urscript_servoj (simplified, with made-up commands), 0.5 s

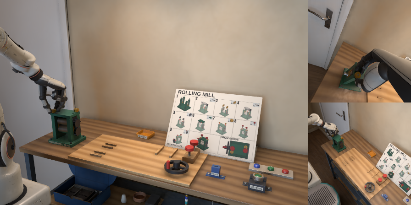R joints -32 -4 118 -51 53 53, 539 206 179, 0 0 -100, 97 -22 0, 24, tips 15 43 176, 35 89 177, 9 88 177, -15 60 80, -31 59 73. Torso joints 501. Base. Camera -478 -842 609, 87 41 -28, 43 -90 0
servoj([-0.5595, -0.0731, 2.0517, -0.8904, 0.9164, 0.9205])
rq_move(210)
set_thumb([0.015, 0.043, 0.176])
set_index([0.035, 0.089, 0.177])
set_middle([0.009, 0.088, 0.177])
set_ring([-0.015, 0.060, 0.080])
set_little([-0.031, 0.059, 0.073])
set_torso([0.501])
set_base([0.000, 0.000, 0.0000])

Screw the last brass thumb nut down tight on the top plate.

servoj([-0.5603, -0.0712, 2.0492, -0.8914, 0.9193, 0.9176])
rq_move(190)
set_thumb([0.021, 0.038, 0.177])
set_index([0.034, 0.094, 0.178])
set_middle([0.009, 0.095, 0.178])
set_ring([-0.014, 0.057, 0.090])
set_little([-0.030, 0.056, 0.083])
set_base([0.000, 0.000, -0.0004])
